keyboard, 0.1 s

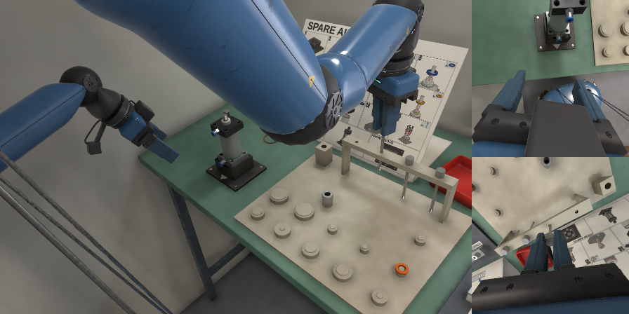R 228 453 620, 0 100 0, -39 0 92, 14. L -236 476 679, 45 86 22, 45 0 -89, 80. Base. Camera 1431, -10 61 78, 99 15 0

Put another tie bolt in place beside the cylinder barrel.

R> r16 w1 x6
